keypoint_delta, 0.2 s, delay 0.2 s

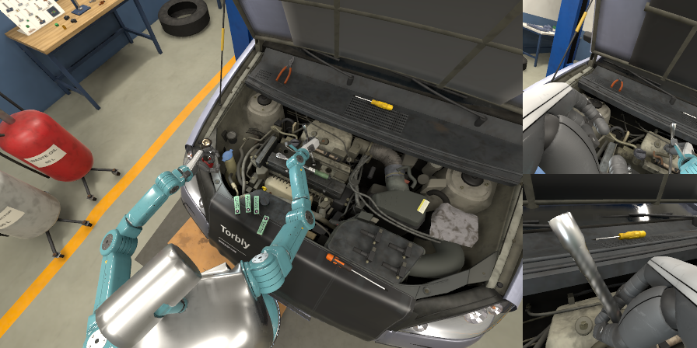R 179 1064 775, -4 62 78, 93 -26 25, 0, tips 14 39 123, 18 49 124, 6 45 65. L -222 839 522, 88 46 14, 12 7 -99, 18, tips 18 -24 107, 17 -70 108, 7 -43 74. Base. Camera 2006, -6 88 48, 100 7 0

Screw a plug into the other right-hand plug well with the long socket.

R582504479498489509500495505t501506499i500495498m500500502 L500500500501500495500500504t500500500i500500500m500499499
